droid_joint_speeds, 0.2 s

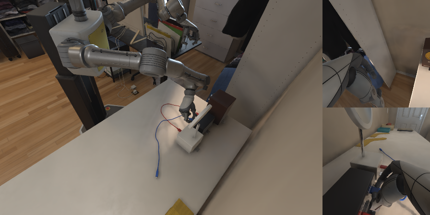R joints 95 32 -121 62 -90 89 7, 701 -276 42, 43 -32 -85, -63 -78 -2, 3, tips 18 38 122, 19 66 123, 7 49 68, -11 47 60. L joints 96 62 -79 122 67 -78 102, 649 125 297, 4 -17 -98, -97 -24 0, 16, tips 16 -28 122, 18 -73 123, 7 -47 80, -11 -44 71. Torso joints 641. Base. Camera 544 -833 763, -3 66 -75, 99 10 4

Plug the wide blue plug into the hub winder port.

[-0.01, 0.00, 0.00, -0.03, 0.00, 0.00, -0.03, 1.00, 0.000, 0.000, 0.000, 0.000, 0.000, 0.000, 0.000, 0.000, 0.000, 0.000, 0.000, 0.000, 0.00, 0.00, 0.00, 0.00, 0.00, 0.00, 0.00, 0.85, 0.000, 0.000, 0.000, 0.000, 0.000, 0.000, 0.000, 0.000, 0.000, 0.000, 0.000, 0.000, 0.000, 0.000, 0.000, 0.00]
